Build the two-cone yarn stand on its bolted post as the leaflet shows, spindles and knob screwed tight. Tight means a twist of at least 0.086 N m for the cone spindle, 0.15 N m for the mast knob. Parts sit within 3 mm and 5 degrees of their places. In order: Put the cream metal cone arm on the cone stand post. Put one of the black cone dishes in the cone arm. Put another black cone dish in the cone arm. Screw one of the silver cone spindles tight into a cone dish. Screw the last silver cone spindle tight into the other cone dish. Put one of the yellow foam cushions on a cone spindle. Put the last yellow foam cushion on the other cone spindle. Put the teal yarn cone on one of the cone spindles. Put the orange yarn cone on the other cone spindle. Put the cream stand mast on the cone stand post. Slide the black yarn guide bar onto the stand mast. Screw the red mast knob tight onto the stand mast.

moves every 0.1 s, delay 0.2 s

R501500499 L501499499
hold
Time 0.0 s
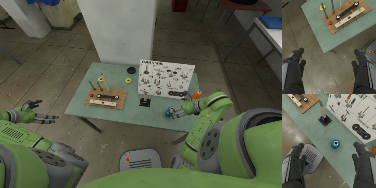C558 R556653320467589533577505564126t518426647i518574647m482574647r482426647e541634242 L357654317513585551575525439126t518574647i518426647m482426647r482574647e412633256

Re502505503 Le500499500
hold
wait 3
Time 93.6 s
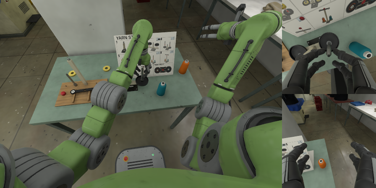C558 R599579392508553584599501490116t518434647i518566647m482566646r482434647e568599290 L501625367499600500597501475020t518518646i518482646m482482646r482517646e472582298

L498499500t500498500i500502500m500502500r500498500
Lt500496500i500504500m500504500r500496500
Lt500496500i500504500m500504500
Lt500496500i500504500m500504500r500496500
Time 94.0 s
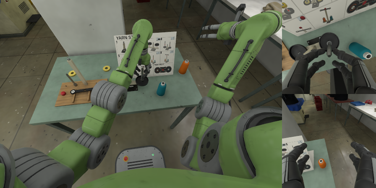C558 R599579392508553584599501490116t518434647i518566647m482566646r482434647e568599290 L501625368499600500597501475018t518516646i518483646m482483646r482516646e473581298

Lt500496500i500504500m500504500r500496500
L499500499t499500500i500502500m500502500r500499500
Lt500492496i500512495m500511495r500489495
Lt500484492i500523488m500522489r500479489
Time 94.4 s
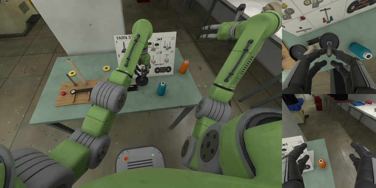C558 R599579392508553584599501490116t518434647i518566647m482566646r482434647e568599290 L501625368499600500597501475010t518513647i518487647m482488646r482512646e472581298

Lt500479489i500528484m500525485r500475485
L499499499500504499500m500521488r500479488
L496499500500525499500i500528485m500521488r500479488
Re499498499 L493499502500546500500i500528484
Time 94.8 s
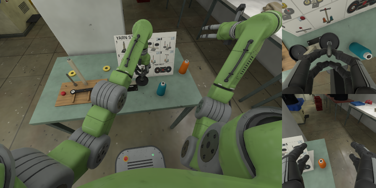C558 R599579392508553584599501490116t518434647i518566647m482566646r482434647e568599290 L501625368500600500596500472006t518511645i518489646m482495643r482505643e472582298

L492498504500556500500
L493498505500558500500
L495499507500559500500e499503509
L497499508501559500500e500499509
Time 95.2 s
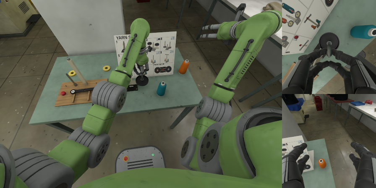C558 R599579392508553584599501490116t518434647i518566647m482566646r482434647e568599290 L498625370500600500550500413006t518511645i518489645m482495643r482505643e472585301

L499499508500559499500e500496508
L501498507500558500500e501494508
L502498506501558500500e503495507
L504498506501559500500e504498508
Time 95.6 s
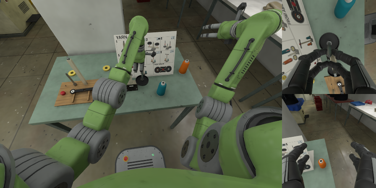C558 R599578392508553584599501490116t518434647i518566647m482566646r482434647e568598290 L498625374500600500465500406006t518511645i518489645m482495643r482505643e472583304

Re499498499 L506499504500559500500e505498509
L507499503500559500500
L508499501500558499500
L508499499500558499500e505500505
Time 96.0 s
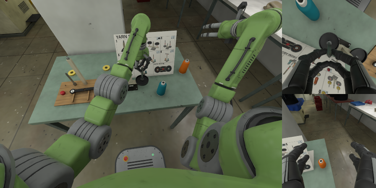C558 R599578392508553584599501490116t518434647i518566647m482566646r482434647e568598290 L500624376500600500409500458006t518511645i518489645m482495643r482505643e473582306

L507498498500558500500e505498501
L507499495501559500500e505499501
L507499493500559500500e504500498
Re500500501 L505499492500558500500e503498496
